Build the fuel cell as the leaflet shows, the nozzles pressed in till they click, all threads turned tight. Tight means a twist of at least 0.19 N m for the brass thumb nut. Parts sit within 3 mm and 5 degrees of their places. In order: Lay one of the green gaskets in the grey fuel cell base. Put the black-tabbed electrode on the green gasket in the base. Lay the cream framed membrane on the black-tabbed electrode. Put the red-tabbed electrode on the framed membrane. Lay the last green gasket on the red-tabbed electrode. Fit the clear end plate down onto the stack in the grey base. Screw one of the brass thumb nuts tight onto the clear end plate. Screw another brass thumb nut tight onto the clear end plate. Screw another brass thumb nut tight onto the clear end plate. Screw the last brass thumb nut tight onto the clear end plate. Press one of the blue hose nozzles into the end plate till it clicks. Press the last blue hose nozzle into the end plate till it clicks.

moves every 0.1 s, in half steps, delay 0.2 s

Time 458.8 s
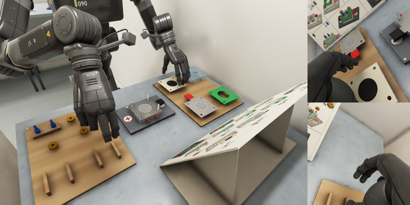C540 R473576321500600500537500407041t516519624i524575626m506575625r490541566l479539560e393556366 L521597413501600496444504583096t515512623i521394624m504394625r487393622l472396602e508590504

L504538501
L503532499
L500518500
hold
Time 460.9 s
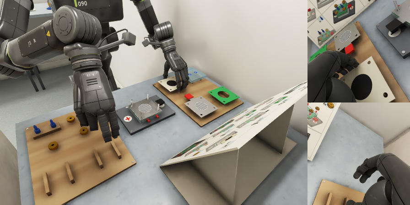C540 R473576321500600500537500407041t516519624i524575626m506575625r490541566l479539560e393556366 L522605413501600496445504583087t516504624i521402625m504402625r487402622l472406608e507590508

hold
L499496502
L499492502
L499488502
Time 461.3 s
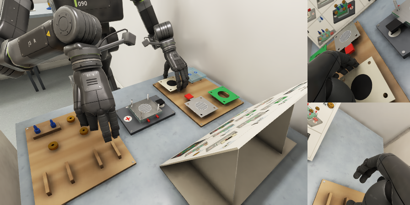C540 R473576321500600500537500407041t516519624i524575626m506575625r490541566l479539560e393556366 L522605413501600496445504583087t515504624i521402625m504402625r488402621l472406608e507590508

L499482502
L499466502
L496448499
L487432484
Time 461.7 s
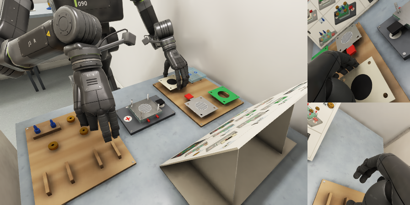C540 R473576321500600500537500407041t516519624i524575626m506575625r490541566l479539560e393556366 L522603413501600496445504583087t515504624i521402625m504402625r488402621l472406608e507590507

L474432463
L458454438
L445482420
L437498411
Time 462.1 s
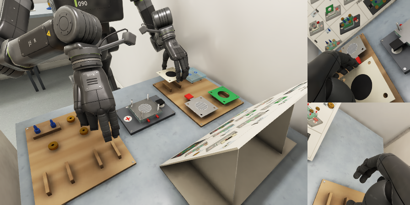C540 R473576321500600500537500407041t516519624i524575626m506575625r490541566l479539560e393556366 L519590408501600495445504583087t515504624i521402625m504402625r488402621l472406608e510589497

L433500409e495482415
L433500409e521466418
L438500413e532454420
L440502414e526450419
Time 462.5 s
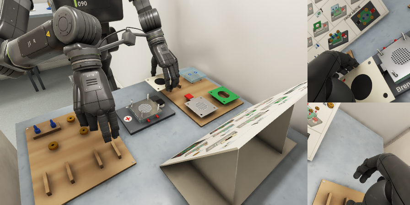C540 R473576321500600500537500407041t516519624i524575626m506575625r490541566l479539560e393556366 L506590390501600496445504583087t515504624i521402625m504402625r488402621l472406608e506588478

L444504419499500502500e520448424
L459516443e506468451
L475526469
L491522492
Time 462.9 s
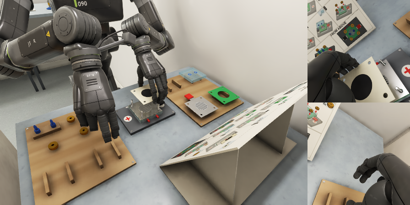C540 R473577321500600500537500407041t516519624i524575626m506575625r490541566l479539560e393556366 L495591373501600496445504583087t515504624i521402625m504402625r488402621l472406608e512578462

L498508499
hold
hold
hold
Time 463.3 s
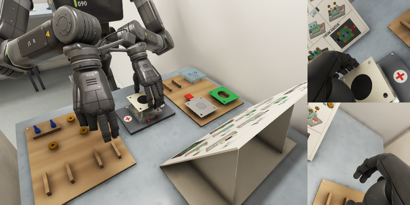C540 R473576321500600500537500407041t516519624i524575626m506575625r490541566l479539560e393556366 L493595370501600496445504583087t515504624i521402625m504402625r488402621l472406608e511577459

L503506502499502502500
L508516503501502503500t500486502r499504501
L507524504501502503500
L503526502
L501530503
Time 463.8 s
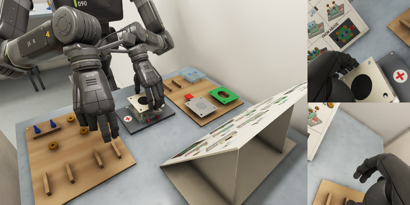C540 R473576321500600500537500407041t516519624i524575626m506575625r490541566l479539560e393556366 L493597370500600496445503584087t515504624i521402625m504402625r487402621l472406608e511578461

L501532503m501504500r501502500
L501522503
hold
hold
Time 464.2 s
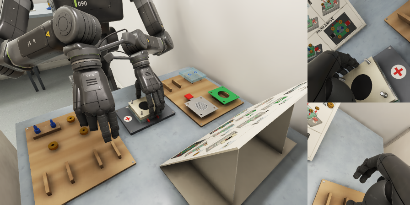C540 R473576321500600500537500407041t516519624i524575626m506575625r490541566l479539560e393556366 L494603370499600496446503584087t515504624i521402625m504402625r487402622l472406608e510579463

hold
Lt500493501i500504501m500502500r500501500
Lt500499500i500499500m499500500r500499500
Lt500501500m500499500l500499500
Lt500501500i500498500m500498500r500498500l500498499
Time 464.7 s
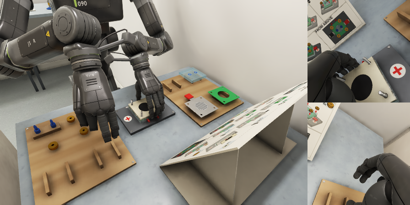C540 R473577321500600500537500407041t516519624i524575626m506575625r490541566l479539560e393556366 L494603370499600496446503584088t515505624i521402625m505402625r488402621l472406608e510580463

Lt500502500i500498500m500497500r500498500l500497499
Lt500502500i500497500m500497500r500497500l500496498
Lt500505499i500494499m500492500r500493500l500492496
Lm499492500l500491495
